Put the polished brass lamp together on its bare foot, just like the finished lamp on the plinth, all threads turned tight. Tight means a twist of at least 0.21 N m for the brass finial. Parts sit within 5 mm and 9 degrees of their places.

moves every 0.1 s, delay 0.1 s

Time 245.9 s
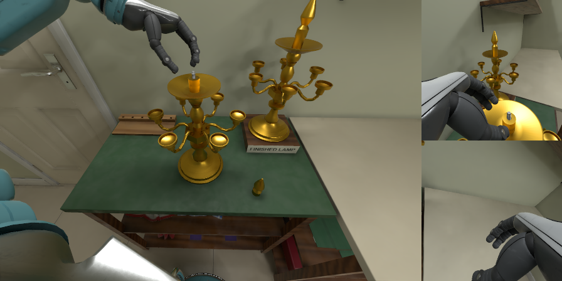C546 R614550274492599510576500565053t515513624i524580625m506580625e629529191 L485533341546578458429504430040t516481624i524425625m506425625e393528305

hold
hold
L500499500
R500497500 L500497500
R500493499e500497501 L500493499e501497501
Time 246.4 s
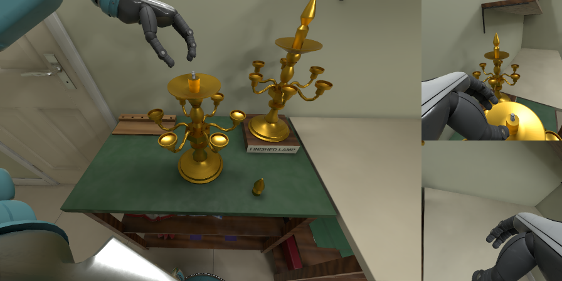C546 R614550274492599510576500565053t515513624i524580625m506580625e629529191 L484531342546578458429504430040t516481624i524425625m506425625e393528305

R500488499e500494501 L500488499e501494501
R499484499e499489501 L500485499e501489501
R499481500e499485501 L500481499e502486500
R500478500e499483502 L500477499e503485501
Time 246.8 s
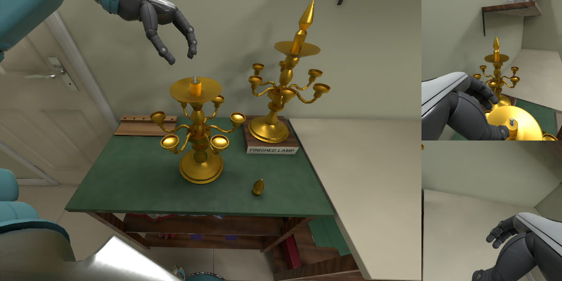C546 R615549276492599510576500565053t515513624i524580625m506580625e629530193 L485531343546578458429504430040t516481624i524425625m506425625e395529307

R500475500e499483502 L500475500e504484502
R500476500e498482501 L500476500501500500500e503482501
R500478500e498482500 L500479500e502483500
R500482500e499484499 L500483500e501485499
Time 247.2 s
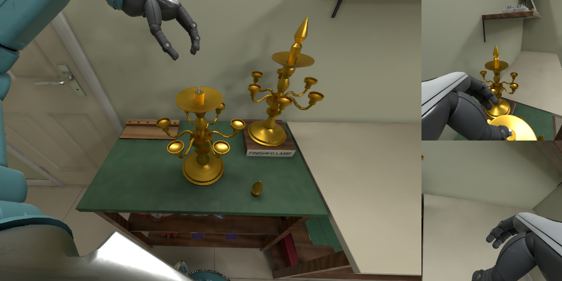C546 R616548279492599510576500565053t515513624i524580625m506580625e630531197 L486529346546578458429504430040t516481624i524425625m506425625e398530311

R500482500e498485499 L500482500e501484500
R500483500e499485500 L500483500e501485500
R500483500e498484499 L500483500e501484500
R500483500e498484499 L500483500e501484500
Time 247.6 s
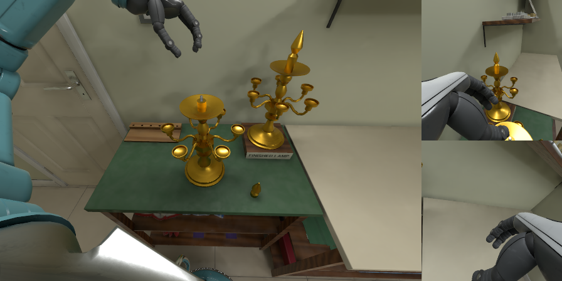C546 R617548281491599510576500565053t515513624i524580625m506580625e631532200 L487529348546578459429505430040t516481624i524425625m506425625e400531313

R500483500e499485500 L500483500e502485500
R500484500e499486499 L500484500e502486500
R500484500501500500500e499486499 L500484501e502486499
R500484500e499487500 L500484500e501486500
